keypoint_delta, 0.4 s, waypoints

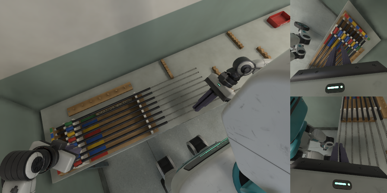R 191 711 225, -58 70 -42, -40 21 89, 6. L -327 605 33, -8 98 18, -93 -14 34, 20. Base. Camera 775, -7 92 38, 100 8 0

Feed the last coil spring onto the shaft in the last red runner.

R415500462497499506501497496 L500500500
